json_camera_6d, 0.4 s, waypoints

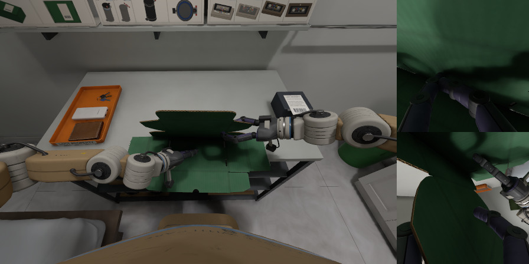R 92 -8 498, -85 1 53, -41 62 -67, 28, tips 0 -22 146, 0 23 146. L -45 77 590, 42 -7 90, -90 11 43, 0, tips 0 -26 137, 0 -33 156. Base. Head 0 54. Camera 1311, 0 -59 -81
{"right": {"position": [0.092, -0.008, 0.498], "rotation": [0.333, 0.786, 0.520, -0.411, 0.618, -0.671], "gripper": 0.028, "thumb": [0.000, -0.022, 0.146], "index": [0.000, 0.023, 0.146]}, "left": {"position": [-0.045, 0.077, 0.590], "rotation": [0.134, 0.991, 0.018, -0.898, 0.114, 0.426], "gripper": 0.000, "thumb": [0.000, -0.026, 0.137], "index": [0.000, -0.033, 0.156]}, "base": [0.000, 0.000, 0.000], "head": [-0.002, 0.944]}

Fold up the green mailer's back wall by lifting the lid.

{"right": {"position": [0.093, -0.054, 0.519], "rotation": [0.136, 0.928, 0.348, -0.409, 0.372, -0.833], "gripper": 0.029, "thumb": [0.000, -0.022, 0.146], "index": [0.000, 0.023, 0.147]}, "left": {"position": [-0.047, 0.085, 0.601], "rotation": [0.108, 0.994, 0.013, -0.916, 0.094, 0.391], "gripper": 0.000, "thumb": [0.000, -0.033, 0.130], "index": [0.000, 0.002, 0.151]}, "base": [0.000, 0.001, 0.001], "head": [-0.001, 0.944]}
